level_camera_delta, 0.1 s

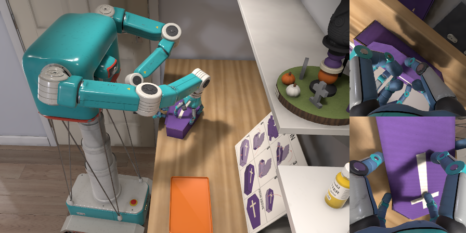R 65 939 1090, -20 97 11, -26 -16 95, 96, tips 0 -55 123, 54 0 123, 0 55 123, -54 0 123. L -43 953 1094, 62 76 -19, -73 65 21, 8, tips 0 2 125, 19 0 91, 0 -20 91, -19 0 91. Base. Camera 998, 0 66 75, 100 -1 0

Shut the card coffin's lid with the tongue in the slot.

R500500500500500500498t500501500i500500501m500500500r500500500 L502499500500500500501t500501500i500500500m500500500r500500500 B500500500
